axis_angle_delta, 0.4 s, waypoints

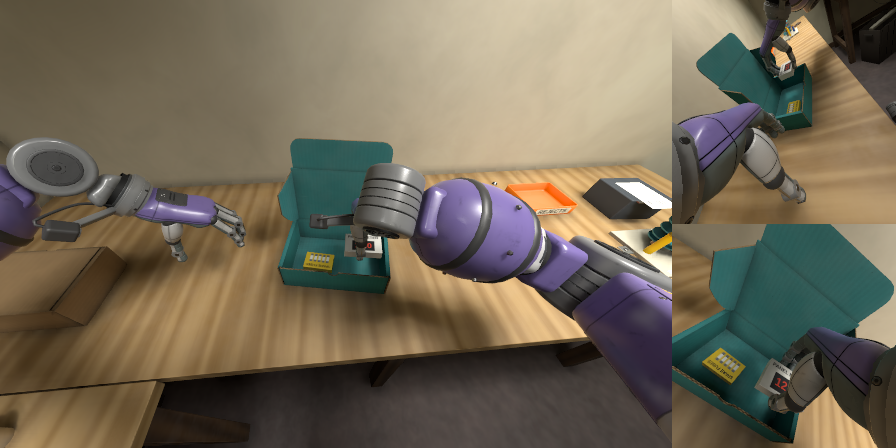R 459 -49 115, -1 0 -100, 100 -5 -1, 43, tips 15 14 124, 21 72 125, 4 73 125, -12 72 122. L 433 242 128, 0 0 -100, -39 92 0, 90, tips 15 6 124, 21 -99 125, 4 -99 125, -12 -100 121. Base. Head 0 46. Camera 163 0 475, 69 0 -72, 0 -100 0

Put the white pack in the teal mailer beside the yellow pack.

right position: 1.7 1.1 -0.5; rotation: 0.00 -0.20 -0.98 2.5; gripper: 2.8; thumb: -0.1 1.3 -0.1; index: 0.0 -0.6 -0.1; middle: 0.1 -0.4 -0.1; ring: 0.0 -0.2 0.0
left position: 0.0 0.0 0.0; rotation: -0.94 -0.33 -0.05 0.1; gripper: 9.0; thumb: 0.0 0.0 0.0; index: 0.1 -0.1 0.0; middle: 0.0 0.0 0.0; ring: 0.0 0.0 0.0
base: 0.0 0.0 0.0
head: 0.1 0.0
